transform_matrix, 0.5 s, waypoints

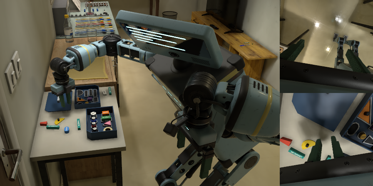R 534 -437 842, -1 0 -100, -88 -48 1, 26. L 297 361 1096, 0 0 -100, 0 -100 0, 110. Base. Camera 636 839 1641, -32 -80 -52, -93 37 0
right matrix: 0.484 -0.875 -0.008 0.534 -0.875 -0.484 0.001 -0.437 -0.005 0.007 -1.000 0.842; gripper: 0.026
left matrix: 1.000 0.001 0.001 0.297 0.001 -1.000 0.000 0.361 0.001 0.000 -1.000 1.096; gripper: 0.110
base: 0.000 0.000 0.000

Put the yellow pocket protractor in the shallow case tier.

right matrix: 0.813 -0.582 -0.004 0.586 -0.582 -0.813 0.001 -0.382 -0.004 0.001 -1.000 0.825
left matrix: 1.000 0.001 0.000 0.297 0.001 -1.000 -0.001 0.361 0.000 0.001 -1.000 1.095
